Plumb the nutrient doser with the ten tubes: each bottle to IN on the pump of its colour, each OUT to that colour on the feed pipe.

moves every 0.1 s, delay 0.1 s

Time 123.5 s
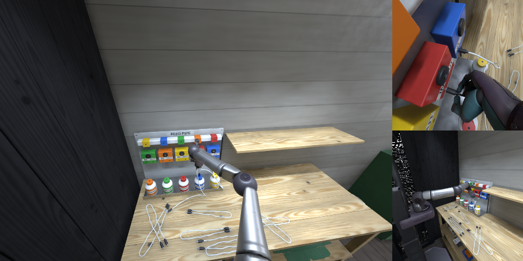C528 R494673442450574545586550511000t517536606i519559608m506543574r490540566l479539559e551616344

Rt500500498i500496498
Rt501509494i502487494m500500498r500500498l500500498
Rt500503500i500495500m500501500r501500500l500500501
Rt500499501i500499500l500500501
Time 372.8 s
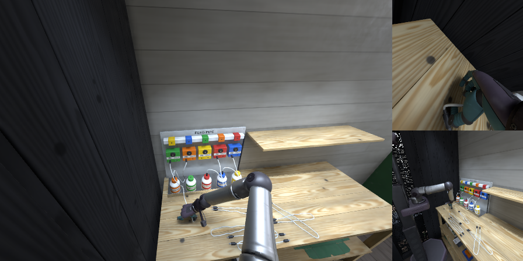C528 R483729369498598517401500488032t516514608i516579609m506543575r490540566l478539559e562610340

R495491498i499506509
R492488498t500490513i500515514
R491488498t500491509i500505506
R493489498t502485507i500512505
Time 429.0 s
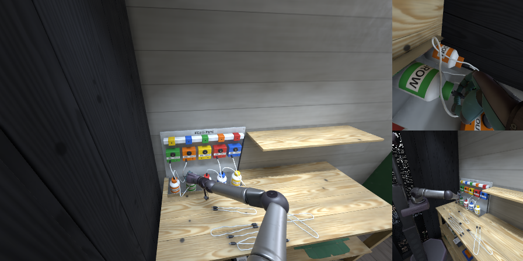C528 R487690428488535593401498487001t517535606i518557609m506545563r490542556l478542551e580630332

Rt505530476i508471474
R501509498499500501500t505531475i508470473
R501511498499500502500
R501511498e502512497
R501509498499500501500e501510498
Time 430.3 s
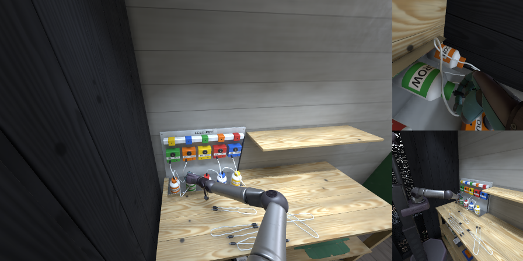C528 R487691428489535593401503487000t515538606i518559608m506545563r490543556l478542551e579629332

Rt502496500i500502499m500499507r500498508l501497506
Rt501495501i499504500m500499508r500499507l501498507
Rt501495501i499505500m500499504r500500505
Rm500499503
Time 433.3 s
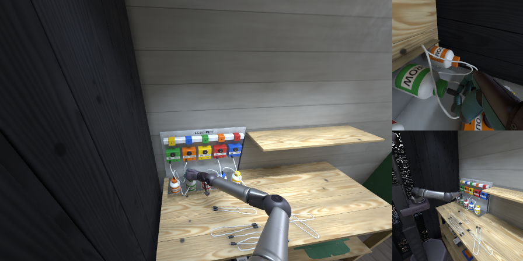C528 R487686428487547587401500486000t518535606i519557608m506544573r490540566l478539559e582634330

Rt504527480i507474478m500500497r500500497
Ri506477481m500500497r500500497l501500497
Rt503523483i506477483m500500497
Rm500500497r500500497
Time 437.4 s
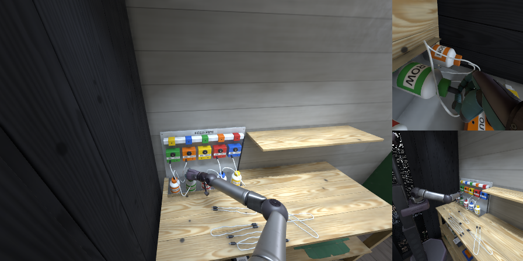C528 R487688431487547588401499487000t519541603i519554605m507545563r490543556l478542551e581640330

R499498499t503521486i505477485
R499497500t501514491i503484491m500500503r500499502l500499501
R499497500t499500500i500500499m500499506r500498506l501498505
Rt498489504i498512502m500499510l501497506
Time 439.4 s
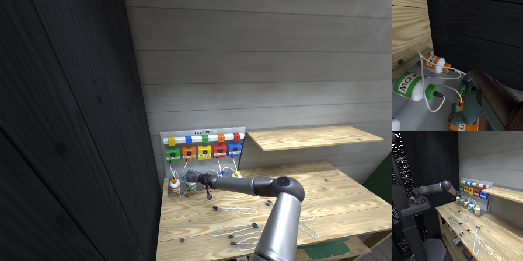C528 R489676415488547587401500486025t517519607i516574608m507543574r490541566l478539559e583604328

Rt500501500
R502498492498501501500t500504500i501495500
R506496480495504504500
R510495472491508507500i501495500
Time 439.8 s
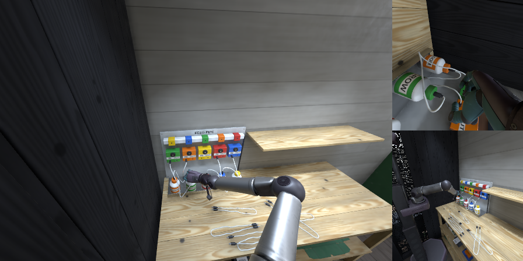C528 R490676413488548587401499487021t517522607i517572608m507543574r490541566l478539559e583603328

R513497471488511511500t500503500i500496500
R516500475486513512500
R519503479485513513500t500502500
R520506483485513514500t500499500
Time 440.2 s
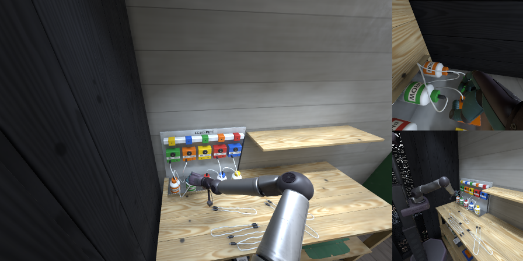C528 R494676405492558581401486500015t517525607i517567608m507543574r490541566l478539559e583594324

R522508485486514514500t501503499i501495498m500500499r500500499
R522509487486514514500t501502500i500500499m499500500r500500501
R522511489486514514500t501504499i501496499m500500499r500500499
R523512491487514515500t500500501i500503501m500500501r500500501
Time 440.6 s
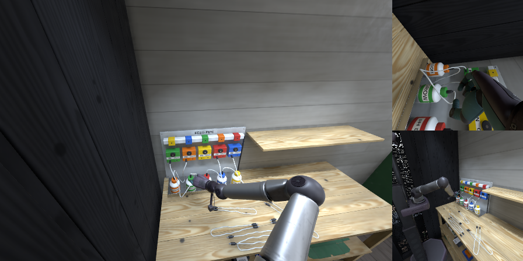C528 R502679399493570571406472519012t517527606i518565607m506543574r490541566l478539559e588594320

R523513493487513515500
R523514494487513515500i499503501
R523514495487513515500
R523515496487514516500t500500499
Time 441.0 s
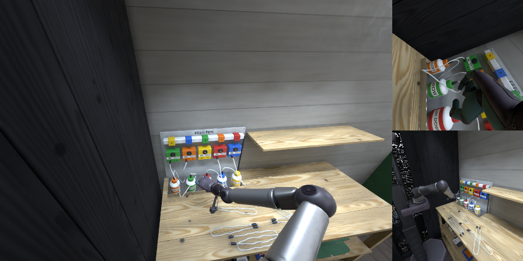C528 R509684397491579561416461538013t517527607i517567608m506543574r490540566l478539559e595600315

R523515497488514516500e519529484
R523516498488514516500e519530483
R523517498489514516500e518531482
R522518499489514516500e516531483
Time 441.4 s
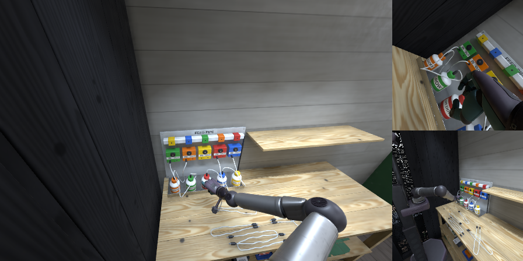C528 R516690396484585551432453557013t517527606i517567608m506543574r490541566l478539559e602609309

R522518499489514516500e514532482
R522518500489514516500
R522519500489514517500
R521519500490514517500
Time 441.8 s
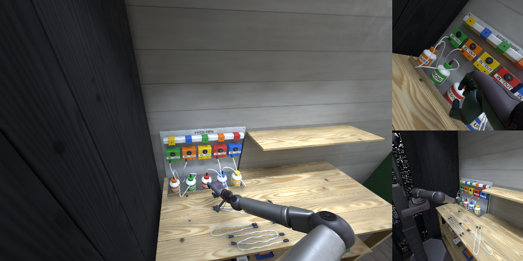C528 R524695396476587543452451573013t517527606i517567608m506543574r490541566l478539559e607618303

R521521500490514517500
R519521500491514517500
R519522501491514517500
R518522501491514517500
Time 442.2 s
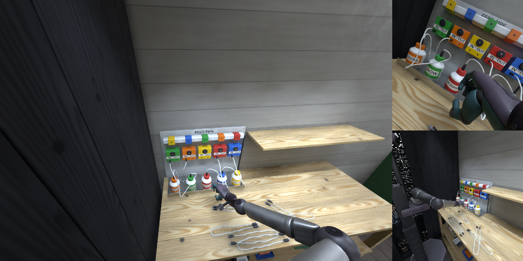C528 R530702396465586538475453584013t517527606i517567608m506543574r490541566l478539559e610630297

R517523500491514518500
R515527500492514517500
R514533500493512515500
R510530500495509511500
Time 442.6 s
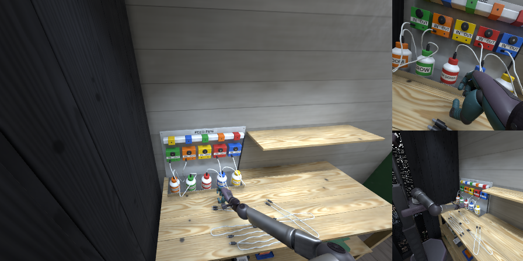C528 R535710396453581536498459591013t517527606i517567608m506543574r490541566l478539559e611642290

R507519500497505506500
R503508499
hold
hold
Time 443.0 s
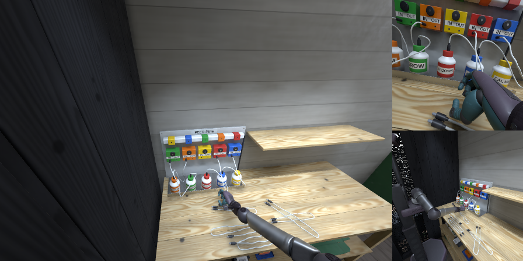C528 R538716397449579536507463593013t517527606i517567608m506543574r490541566l478539559e610652286

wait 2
Re500497503
Re501493505
Re501489508
R499500499e501487509
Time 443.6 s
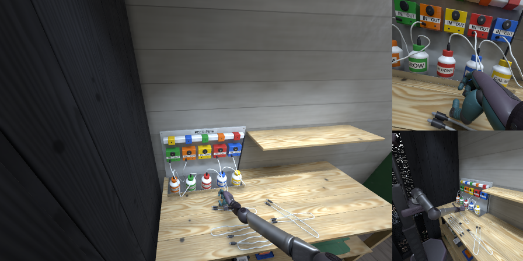C528 R538717397450579536507463593013t517527606i517567608m506543574r490541566l478539559e610651287

R495510499500499500500e497500508
R490523500500498500500e491520503
R490528499e489530498
R493523498e491527495
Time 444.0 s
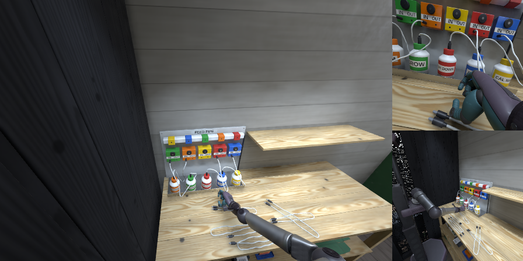C528 R537720397449579535506463593013t517527606i517567608m506543574r490541566l478539559e609651289

R497514490e497517490
R498506480e503507484
R498502471e506502479
R497500468t500499501e507499478
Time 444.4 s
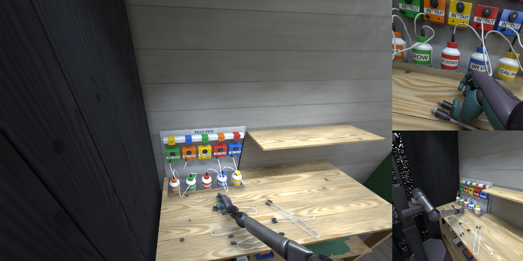C528 R535726394449579535505463593012t518528606i517567608m506543574r490541566l478539559e607657286

R498494475e508492485
R499486486e509482496
R501485496494499501500e508463518
R503490501487499501500e505445537
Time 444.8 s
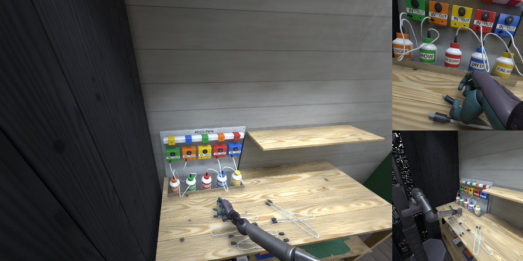C528 R534724386449579535505463593012t518528606i517567608m506543574r490541566l478539559e610655281

R505494504482499501500e500432548
R506496506479500501500
R506497506478500501500
R506497506479500501500
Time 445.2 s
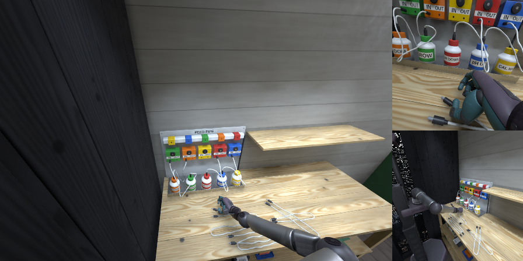C528 R536722386448583520505479598013t518527606i517567608m506543574r490541566l478539559e611636295

R505497505484500500500
R503497503
hold
R500499499499500500500
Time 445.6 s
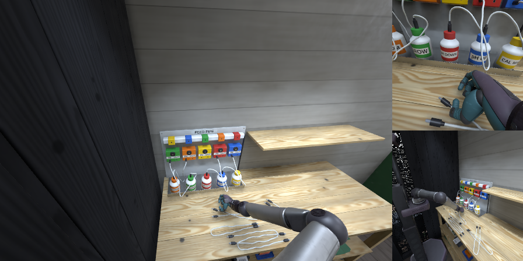C528 R538722387447585503505499600013t518527606i517567608m506543574r490541566l478539559e605620306

hold
hold
R500493497505503499500
R500487495511507498500
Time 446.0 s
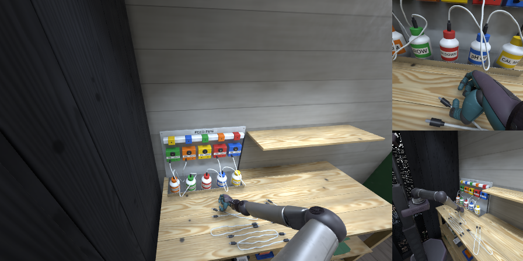C528 R538721388447585503505500600013t518527606i517567608m506543574r490541566l478539559e605619307

R501482493515509497500
R501482491516510497500
R502484490517510497500
R503488488517510497500
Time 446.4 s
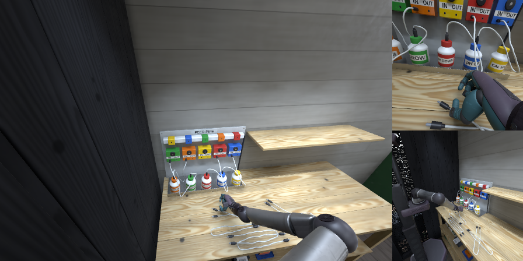C528 R538716386451584521515484598013t518527606i517567608m506543574r490541566l478539559e608620302

R503498488517510498500e512542469
R503506490515510498500e508549471
R501508494511507499500
hold
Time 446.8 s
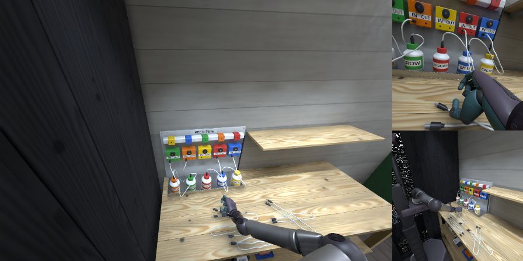C528 R540716384457580542525466591013t518527606i517567608m506543574r490541566l478539559e612632292

hold
R500500499
hold
hold
hold
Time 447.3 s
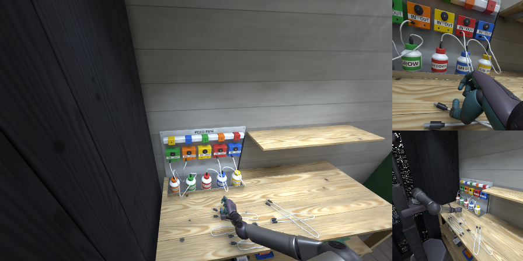C528 R540716384458578546527463589013t518527606i517567608m506543574r490541566l478539559e613638289

R499500499
R498500499
hold
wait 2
R496506501
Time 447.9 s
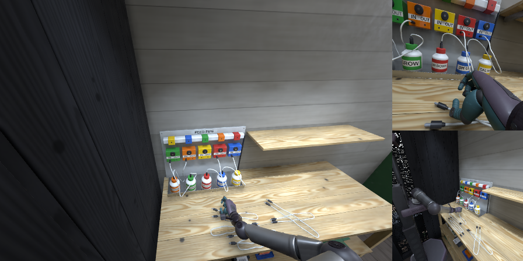C528 R540717384458578545527463589013t518527606i517567608m506543574r490541566l478539559e612638289

R493513503
R491519505
R491520505
R493518503
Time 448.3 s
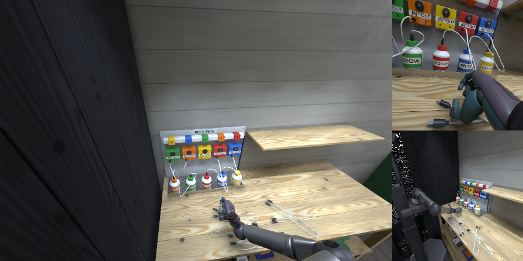C528 R538721385458578545527463589013t518527606i517567608m506543574r490541566l478539559e611641291

R496515499
R496510489
R494503480
R494494481
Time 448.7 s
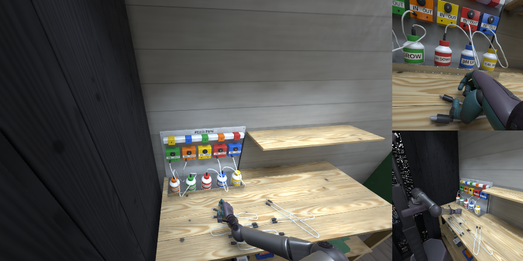C528 R536726384458578545527463589012t518528606i517567608m506543574r490541566l478539559e609646292

R496486488499500500500t499499500
R500486497493500501500
R502491502487499504500
R503495505482499505500e497457524
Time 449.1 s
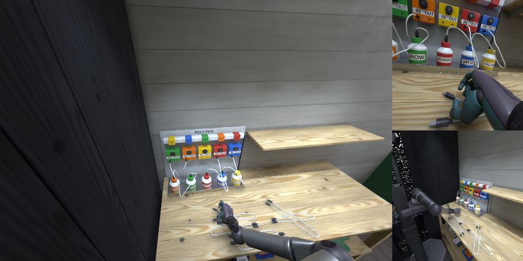C528 R535723380457580542527467590013t517527606i517567608m506543574r490541566l478539559e611642292

R503497505480500506500
R503497505479500506500
R503497505480500506500
R502496504486500504500
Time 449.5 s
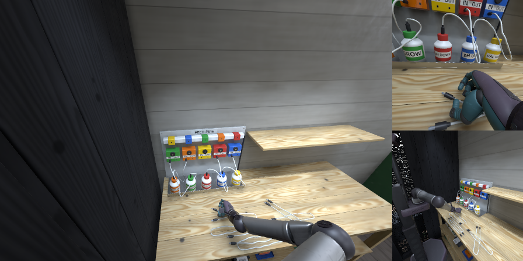C528 R536722381451584523528490596013t517527606i517567608m506543574r490541566l478539559e609628300

hold
hold
R500499498499500500500
hold
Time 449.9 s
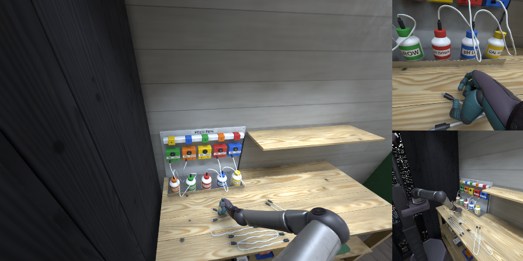C528 R536722382449585515528500596013t517527606i517567608m506543574r490541566l478539559e606618306

R500500499
hold
R494505501500503500500
R484514503500508500500
R479520504500510500500
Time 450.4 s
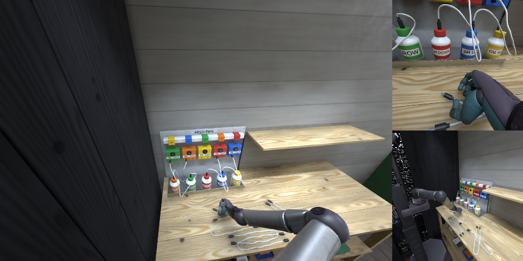C528 R536722382449585515529500596013t517527606i517567608m506543574r490541566l478539559e605618306

R483520503
R491515501
R497509500
hold
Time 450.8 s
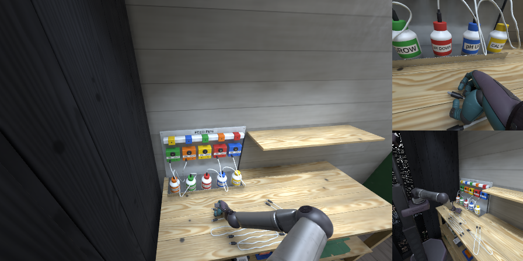C528 R531728383450585519537501593013t517527606i517567608m506543574r490541566l478539559e602625312

hold
R499500499500501500500
Rt501505500i501495500
R499500499
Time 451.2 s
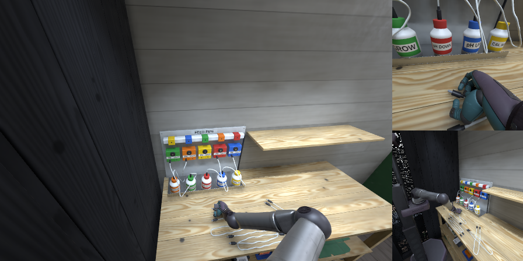C528 R531730383451585519537500593013t517527606i517567608m506543574r490540566l478539559e601627312

Ri501495500
Rt500502500i500495500
Ri500495500
Rt500501500i501495500
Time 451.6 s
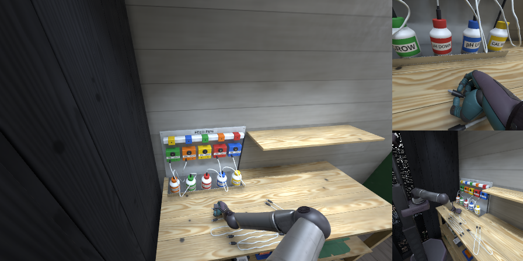C528 R530730383451585520538501593005t518532606i518561608m506543574r490540566l478539559e601627312

Rt500503500i500499500
Rt500504498i501495497m500500499r500500499
Rt501513493i502487492m500500497r500500497l501501498
Rt502519488i504480487
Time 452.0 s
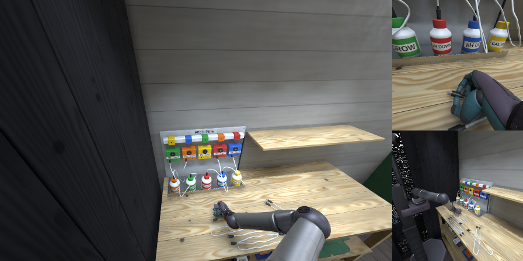C528 R530730383451585520538501593003t518533607i518559608m507543574r490540566l478539559e601627312

R500498499t503521487i504480486m500500497r500500497l501501497
R500493499i503480486m500500497r500500497
R500485499m500500497l500500498
R500473499m500500497r500500497l500500498
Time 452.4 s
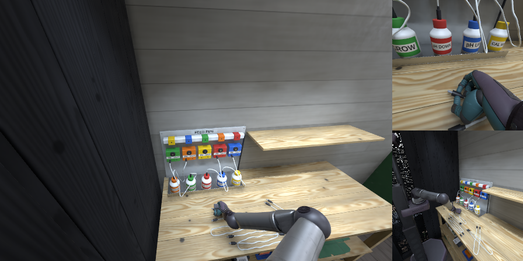C528 R530729383451585520538501593001t518535606i519557608m507543570r490541562l479540556e601626312

R500465500m500500497l500500498
R499471499
R499483499m500500497r500501497l500501498e500487498
Re501498498
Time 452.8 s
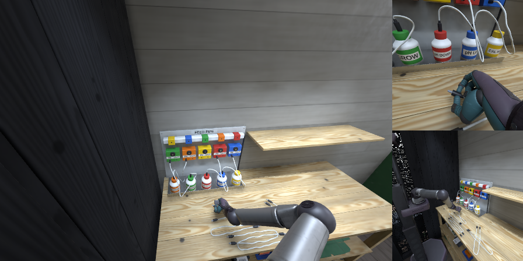C528 R531720384451585520538500593000t518535606i519557608m507544567r490540560l479540554e601617312

hold
Rm500501498r500501498l500501498
hold
R504487499
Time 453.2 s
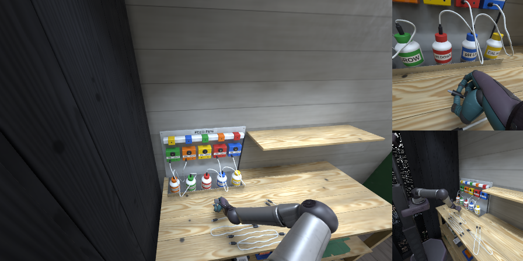C528 R530718383451585520538501593000t518535606i519557608m507544564r490541557l478541552e601616312

R510466500499501501500
R516446500497503501500
R519435500496507502500
R520432499495510502500
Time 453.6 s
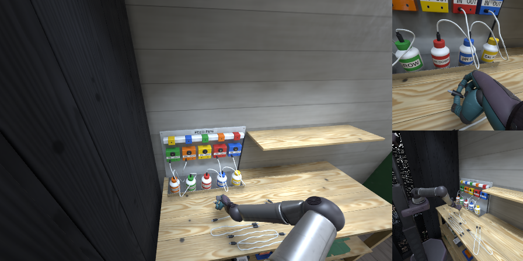C528 R533710384450585519539502592001t518535606i519557608m507545563r490542556l478542551e601606310

R521432499495511503500
R521431499494512503500
R522432499494512503500
R523432499494512503500
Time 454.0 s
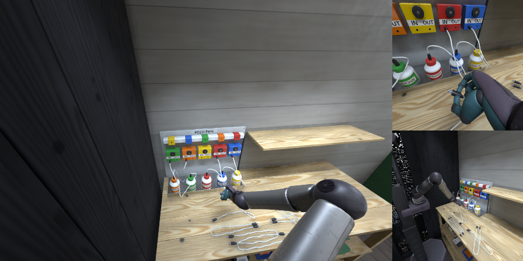C528 R541687384450584520550508586001t518535606i519557608m507545563r490542556l478542551e592577303

R523433499495512503500
R524433500496511503500
R523432501496511503500
R524431501497511504500e411461476
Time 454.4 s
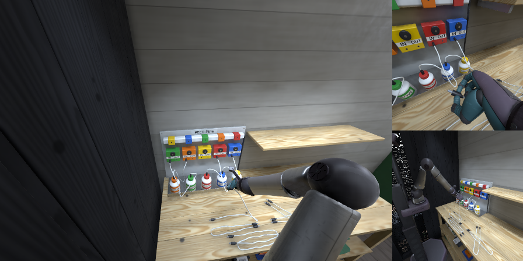C528 R548666384450584522561516578001t518535606i519557608m507545563r490542556l478542551e568551294

R524428500497512504500e428473473
R527429498496513504500
R528431498495513504500
R528433498495513504500
